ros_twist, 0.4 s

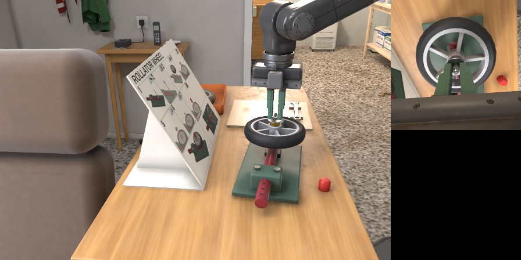R 649 0 127, 0 0 -100, -89 46 0, 12. Camera 952 790 457, -12 -91 -41, -99 15 -4

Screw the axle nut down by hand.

twist: {linear: {x: 0.000, y: 0.000, z: 0.000}, angular: {x: -0.01, y: -0.02, z: -1.73}}
gripper: {position: 0.000}
